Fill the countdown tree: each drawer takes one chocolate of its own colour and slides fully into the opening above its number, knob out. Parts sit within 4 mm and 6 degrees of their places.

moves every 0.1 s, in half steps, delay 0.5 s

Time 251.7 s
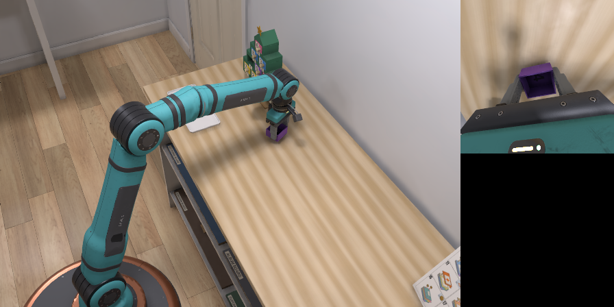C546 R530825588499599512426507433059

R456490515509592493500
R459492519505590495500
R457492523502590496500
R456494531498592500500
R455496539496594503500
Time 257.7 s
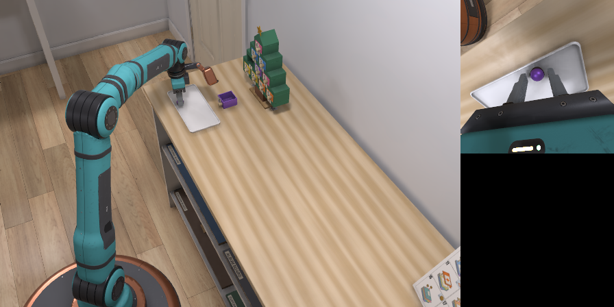C546 R437831638500600501479499598042

R500496498500500500497
hold
R500496498500500500497
hold
R500496498500500500497
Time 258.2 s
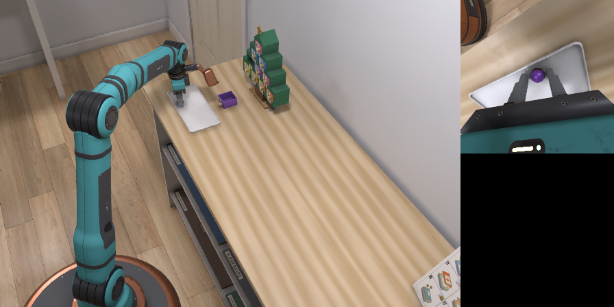C546 R437831638500600500479500598039

hold
R498498498500500500497
hold
R500498498500500500497
hold
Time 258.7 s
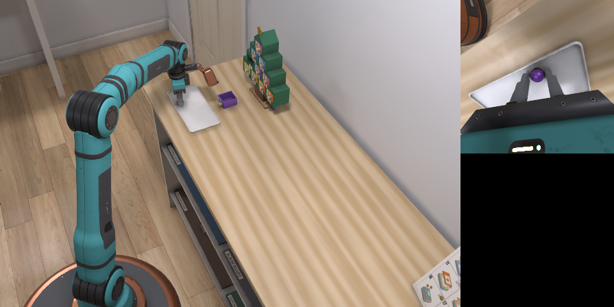C546 R437831638500600500479500598030

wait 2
R502482496502498500500
R510466497502490500500
R532450498500468500500
R559446499500442500500
R578450501500414500500
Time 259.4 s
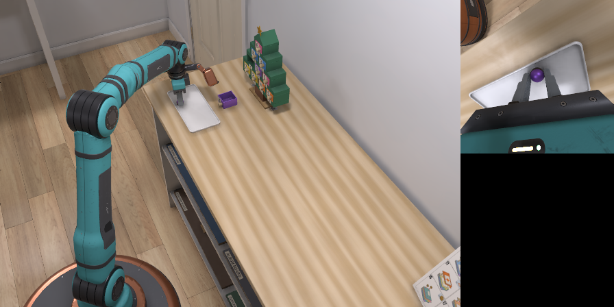C546 R437831638500600500479500598028

R589456501500396498500
R593466499500386498500
R595474501502382498500
R597486502500382500500
R599494500500382500500
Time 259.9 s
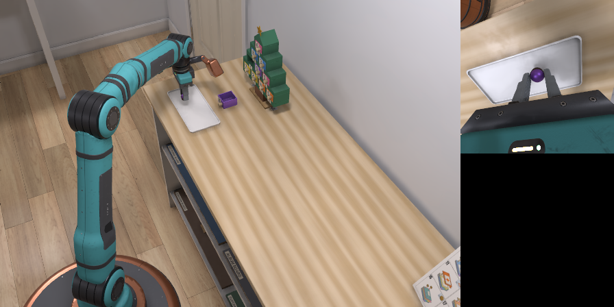C546 R446822639499600500450500587028

R599504500500386500500
R595510499502396500500
R579512499502420500500
R559512499500448500500
R532506498500474498500
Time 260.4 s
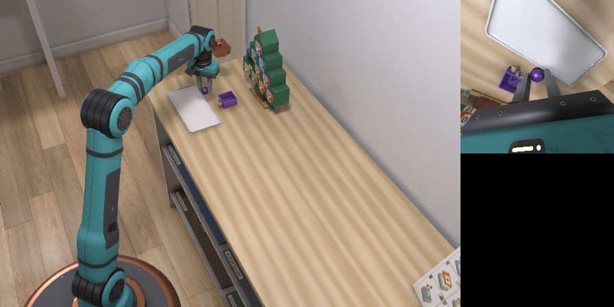C546 R467817639500600500401500514028

R514502500
R502498498
hold
hold
R498514498
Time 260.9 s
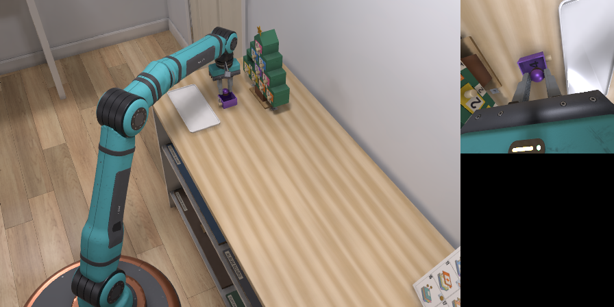C546 R483820640500600500409500458028

R498532498
R498546500500498502500
R500544500
R500534498
R500524498
R498512498
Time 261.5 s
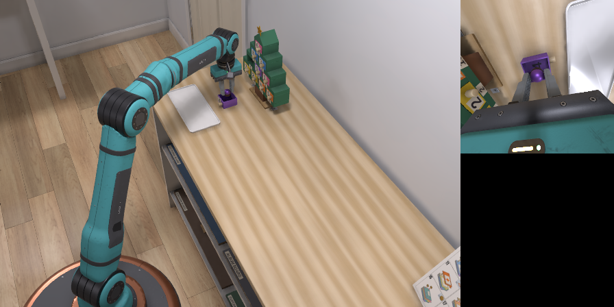C546 R484823640500600500410501457028

R498506498500500500504
hold
hold
hold
R500480496
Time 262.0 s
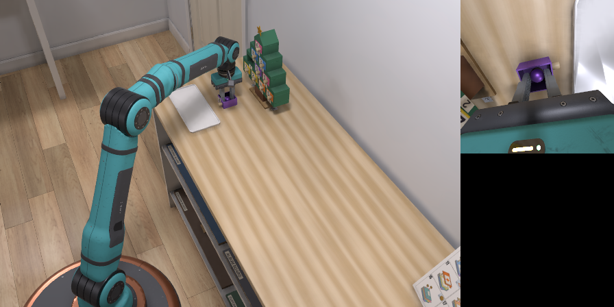C546 R484831640500600500410500456028

R500464496
R498450496498492498500
R497450494496480498497
R491458489491452493500
R486470480487426488500
R483482478484400482500
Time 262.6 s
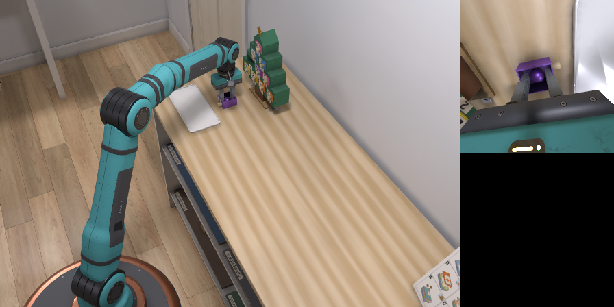C546 R483829640500600500410500456032

R481488476485388478500
R481494477487382474500
R478496479493382473500
R478500481497384473500
R478500483501394476500
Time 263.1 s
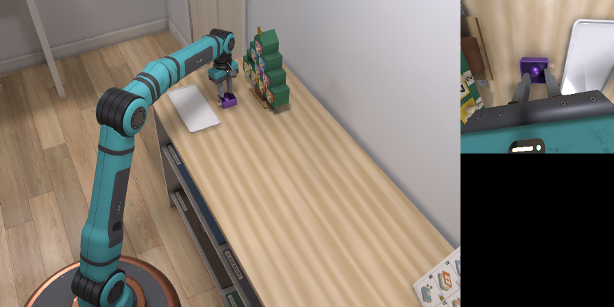C546 R481821637508600495435501424029

R478502485502418480500
R480502485503448488500
R485502488503474494500
hold
hold
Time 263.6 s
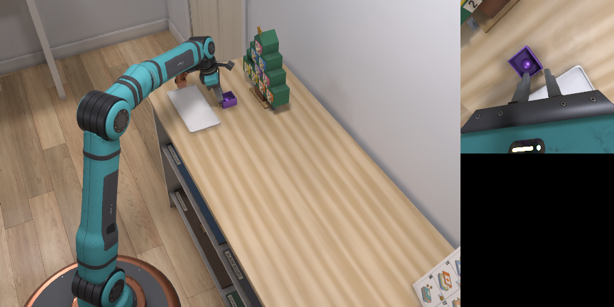C546 R477821633529595507521500402029

R500496498
hold
R500500498
R502514498
R506532501
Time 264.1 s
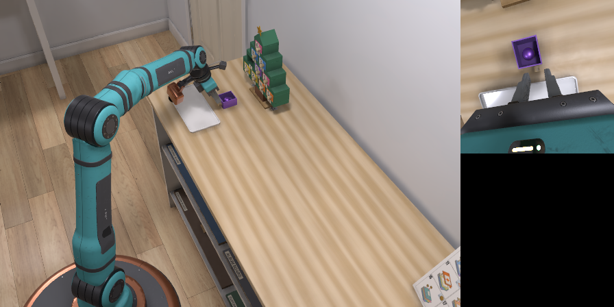C546 R474822632532593516544500410029

R508544503
R508544503
R506534501
R504520498
R502510498
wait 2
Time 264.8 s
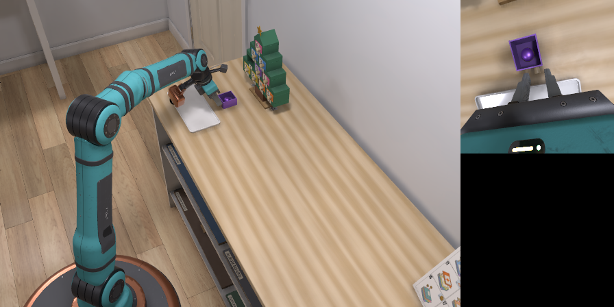C546 R475828632532593515544500410029

R500498498500500500471
hold
hold
hold
hold
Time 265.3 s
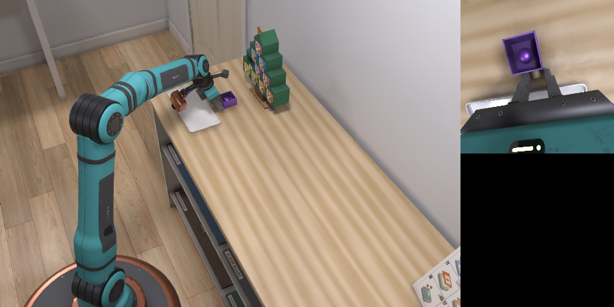C546 R476832633532593516544500410029

hold
R500484498
R502468502502500498500
R508440515502502496500
R516418530505504493500
R526396548505508491500
R535386557506510487500
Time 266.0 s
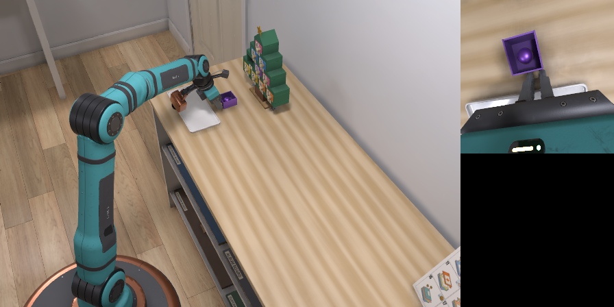C546 R476832633532593515544500410012

R543392558505510489500
R548412552503508490500
R546446540
R537472525502502496500
R523492511
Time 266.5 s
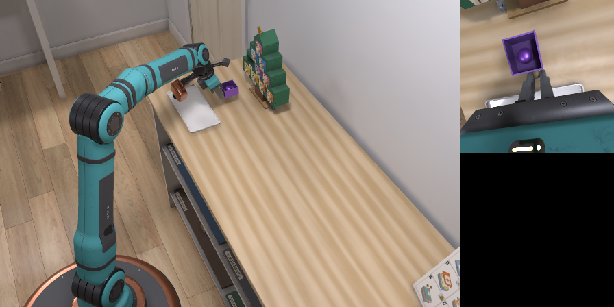C546 R479817639537592517541500409012

R510494501
hold
hold
R506498501500502500500
R513498506500504500500
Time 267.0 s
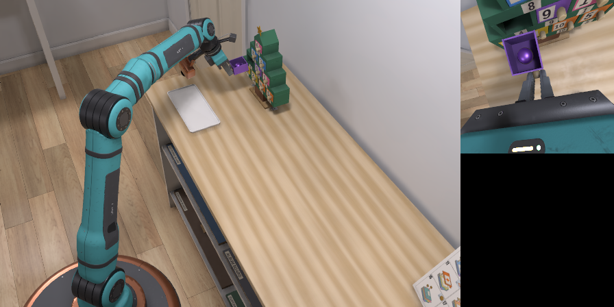C546 R488803649542589516537500407012

R517500506
R513500506
R505498505
R502500504
R503500504500498500500
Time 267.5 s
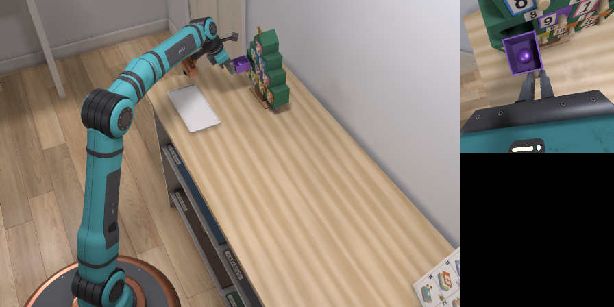C546 R490803650542589516536500407012

R510496501500496500500
R520488500500492498500
R528482499502488496500
R530484502505490493500
R530490506505494491500
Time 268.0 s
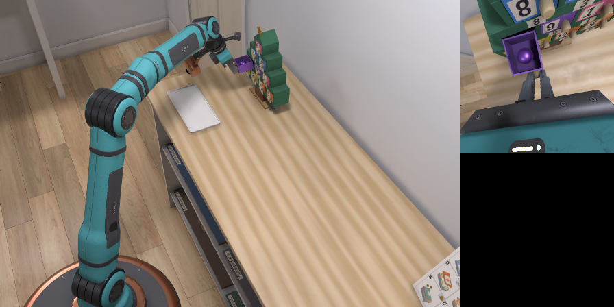C546 R492803651543589516535500406012

R527496509506498487500
R527498509506500487500
R525496509508500487500
R525496509507500489500
R523496509505500489500
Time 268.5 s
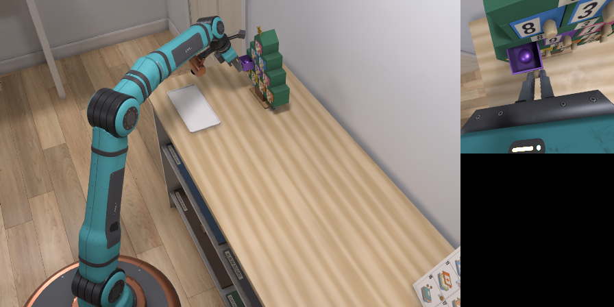C546 R497801652544587520541500409012

R523498509505500491500
R519498506503500492500
R516496504
R512496503
R508496501
